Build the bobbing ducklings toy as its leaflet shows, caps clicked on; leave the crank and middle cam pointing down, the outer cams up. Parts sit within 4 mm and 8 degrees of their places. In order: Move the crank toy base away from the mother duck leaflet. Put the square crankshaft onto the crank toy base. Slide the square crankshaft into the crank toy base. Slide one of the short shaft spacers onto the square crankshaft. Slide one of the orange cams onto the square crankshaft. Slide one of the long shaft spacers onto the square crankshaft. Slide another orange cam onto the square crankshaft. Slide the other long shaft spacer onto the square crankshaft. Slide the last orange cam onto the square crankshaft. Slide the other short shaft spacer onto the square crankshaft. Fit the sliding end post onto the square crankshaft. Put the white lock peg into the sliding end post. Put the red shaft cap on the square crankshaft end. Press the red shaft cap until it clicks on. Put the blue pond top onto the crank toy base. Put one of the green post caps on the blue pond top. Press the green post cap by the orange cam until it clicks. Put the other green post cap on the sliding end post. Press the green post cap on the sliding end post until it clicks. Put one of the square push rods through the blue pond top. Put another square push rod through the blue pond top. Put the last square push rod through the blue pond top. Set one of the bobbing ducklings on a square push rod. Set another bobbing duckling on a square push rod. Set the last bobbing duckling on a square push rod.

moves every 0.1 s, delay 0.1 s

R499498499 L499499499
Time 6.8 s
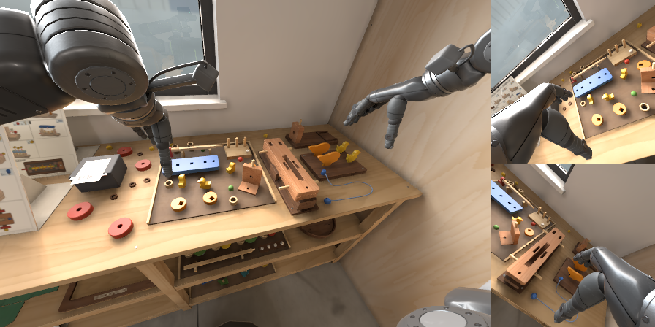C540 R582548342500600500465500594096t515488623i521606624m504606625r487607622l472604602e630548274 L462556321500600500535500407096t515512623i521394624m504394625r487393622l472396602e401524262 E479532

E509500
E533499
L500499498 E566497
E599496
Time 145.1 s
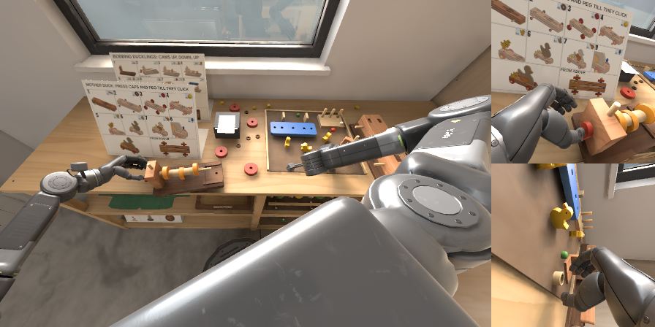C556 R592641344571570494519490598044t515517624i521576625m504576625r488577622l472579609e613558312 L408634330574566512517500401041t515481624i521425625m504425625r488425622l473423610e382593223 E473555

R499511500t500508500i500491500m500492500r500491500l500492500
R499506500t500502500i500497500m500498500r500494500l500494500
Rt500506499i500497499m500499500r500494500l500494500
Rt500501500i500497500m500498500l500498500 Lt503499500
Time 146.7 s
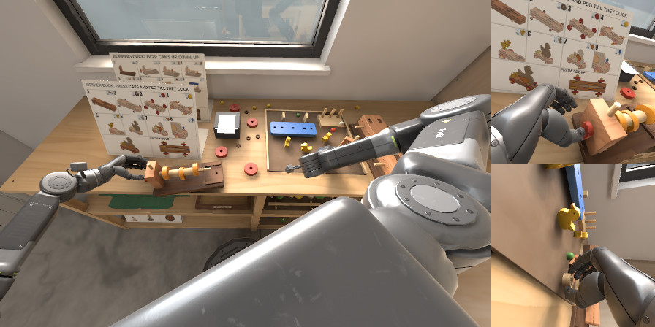C556 R592642344569572494519490598022t515528624i521566626m504565624r488561622l472563609e613558312 L408634330574566512516500401041t515481624i521425625m504425625r488425622l473423610e382593223 E473555

R487480498499499511500
R479480498498499515500
R472482498498500518500
R464485497497500520500 L501500500
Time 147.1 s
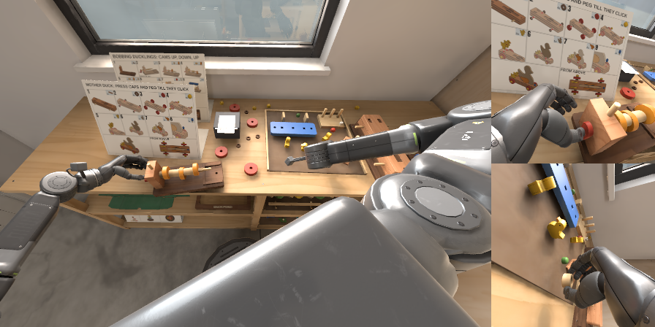C556 R585636343557582493519495598022t515528624i521566626m504564624r488561622l472563609e617555307 L408634330574566512516500401040t515481624i521425625m504425625r488425622l473423610e382593224 E473555

R458487497498499520500
R454490497498499519500
R451492497498499519500
R449494496497499519500
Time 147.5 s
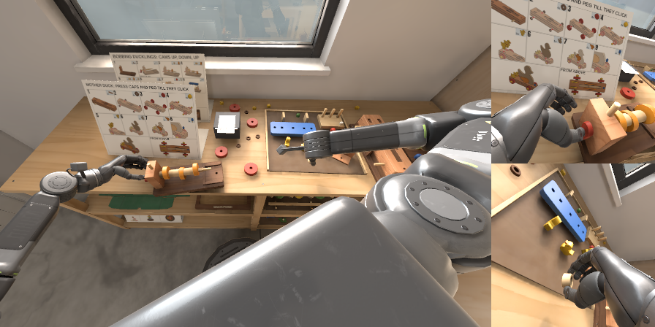C556 R564631342529595490518505598022t515528624i521566626m504564624r488561622l472563609e617554307 L408634330574566512517500401040t515481624i521425625m504425625r488425622l473423610e382593224 E473555

R447496496497499518500
R447497496498499517500e481500524
R447498496498500517500
R447499497498500517500 Lt502500500
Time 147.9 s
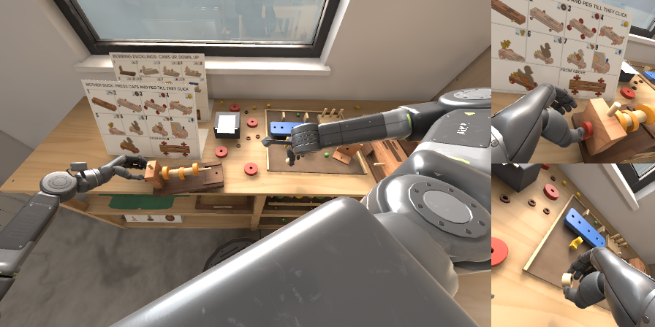C556 R541630340506599487515512598022t515528624i521566626m504564624r488561622l472563609e610554316 L408634330574566512516500401040t515481624i521425625m504425625r488425622l473423610e382593223 E473555

R447501496498499517500
R447501496498499517500
R447502496498499517500
R447503496498499518500e475509518
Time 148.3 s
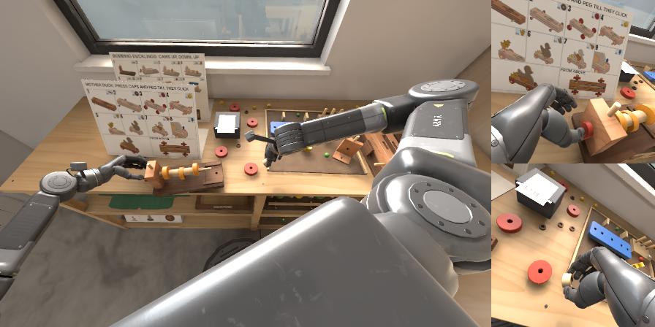C556 R521630339485598484511518598022t515528624i521566626m504564624r488561622l472563609e603556323 L408634330574566512516500401041t515481624i521425625m504425625r488425622l473423610e382593223 E473555

R447504495498499519500e476510516
R449505496498499519500e477511514
R450505496497499519500 Lt502499500
R454506496497500520500
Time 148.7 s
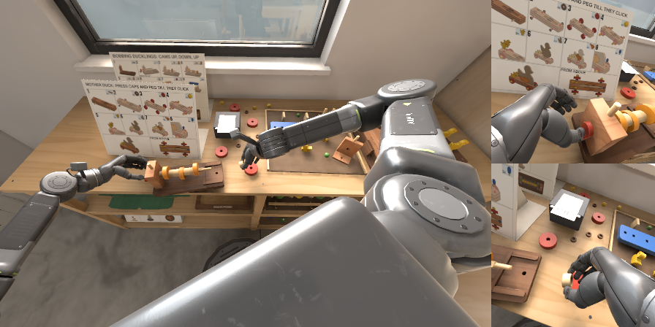C556 R499632337461590481505523597022t515528624i521566626m504564624r488561622l472563609e593560330 L408634330574566512516500401041t515481624i521425625m504425625r488425622l473423610e382593223 E473555

R459507496498500520500
R467507497498500519500
R473506498498499518500
R482504499499499514500
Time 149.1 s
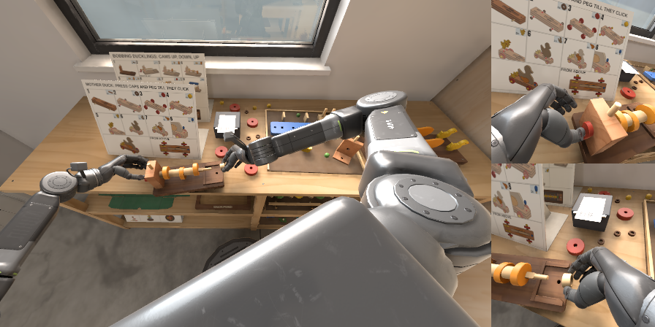C556 R480635335437574476496528596022t515528624i521566626m504564624r488561622l472563609e586570331 L408634330574566512516500401041t515481624i521425625m504425625r488425622l473423610e382593223 E473555

R489503499500500509500 Lt501499500
R496501499500500505500
R499500499e500500500
Ri499490497m500499500r500499500l500499500
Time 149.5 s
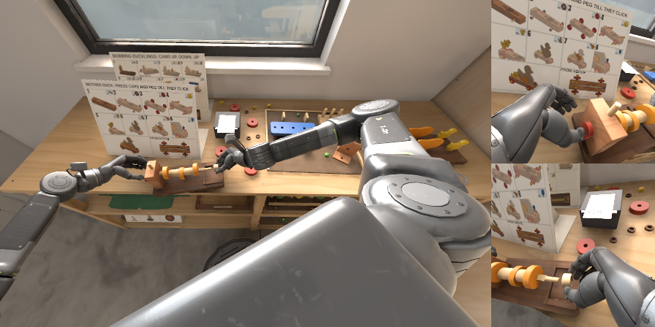C556 R477636335431568475493528596022t515528624i521566626m504564624r488561622l472563609e586573331 L408634330574566512516500401041t515481624i521425625m504425625r488425622l473423610e382593223 E473555

hold
hold
hold
R501499500t503509498
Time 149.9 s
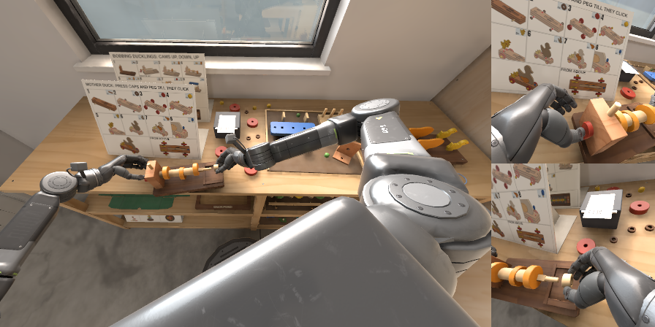C556 R477636335431568475493528596021t515528624i521565625m504563624r488560622l472562609e586573331 L408634330574566512517500401041t515481624i521425625m504425625r488425622l473423610e382593223 E473555

hold
R502499500 Lt501499500
hold
hold
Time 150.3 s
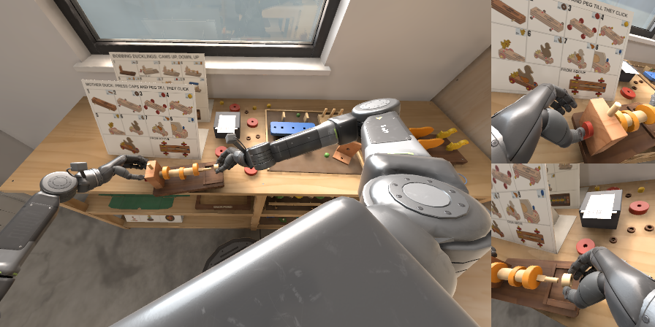C556 R477636335431568476493528596022t516528624i521565625m504563624r488560622l472562609e586573331 L408634330574566512517500401041t515481624i521425625m504425625r488425622l473423610e382593223 E473555

hold
R498499499t501510498i500491498
R496498498500501500500
R493498497
R490498496500501499500t501508498
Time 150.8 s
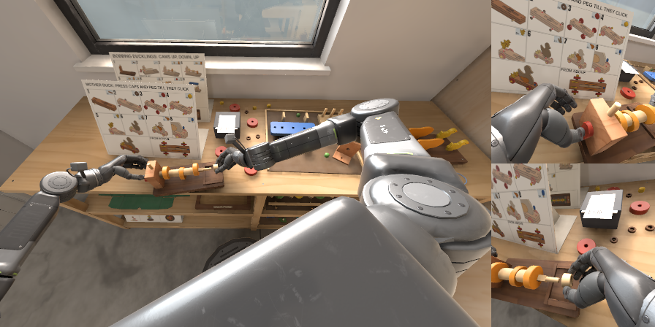C556 R476636335431568476494528596021t516528624i521566626m504563624r488560622l472562609e585573331 L408634330574566512517500401040t515481624i521425625m504425625r488425622l473423610e382593223 E473555

R487498496t501506499i499492498
R485498497t501505499i499493498m500501500 Lt501499500
R485498497t500504499
R486499497t500504499i500494498
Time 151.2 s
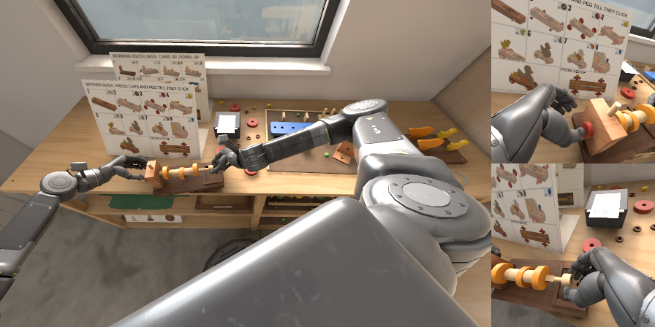C556 R470635333431569476495528596022t516527624i521566626m504563624r488560622l472562609e578575333 L408634330574566512517500401040t515481624i521425625m504425625r488425622l473423610e382593223 E473555

R488498497m500501501e486501505
R490498497t501507499
R491497498501500499500t502509498i500493498m500499500
R492496498501500498500
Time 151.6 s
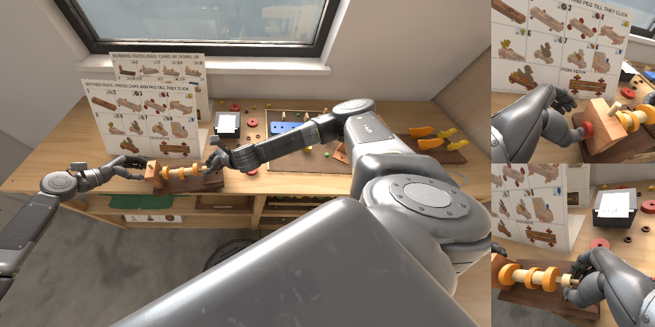C556 R465635332431569476495528596023t515527624i521565625m504565625r488560622l472562609e573576335 L409634330574566512517500401040t515480624i521425625m504425625r488425622l473423610e382593223 E473555

R494495499r500499500
R495496499500500499500t501508499
Rt501507499i499493499
Lt501500500
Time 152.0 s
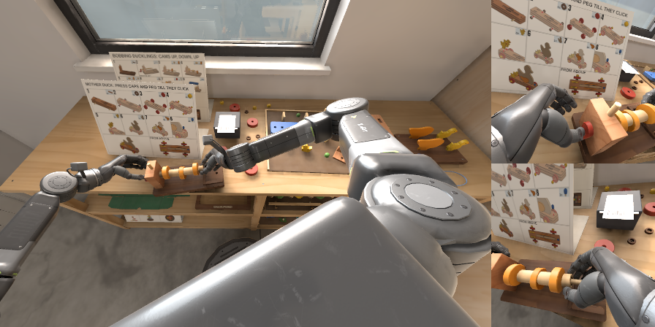C556 R462634332433570477496527596022t515527624i521565625m504563624r488559622l472562609e570576336 L409634330574566512517500401040t515480624i521425625m504425625r488425622l473423610e382593223 E473555

Rt502506499
Rt502504499i500494498m500501500
Rt501503500i500495499
Rt500502499i500498499 L500498499t500501500
